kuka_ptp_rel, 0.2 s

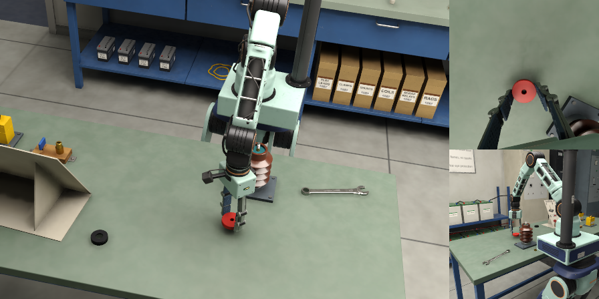R joints -12 36 -8 104 8 41 45, 516 53 44, 0 1 -100, -71 -70 0, 57. Torso joints 370. Base. Camera 1607 215 1205, -76 -14 -64, -24 97 8

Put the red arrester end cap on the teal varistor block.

PTP_REL {A1 -1.08, A2 -5.41, A3 -0.74, A4 2.44, A5 -0.81, A6 2.93, A7 0.87}
GRIP(44.0)
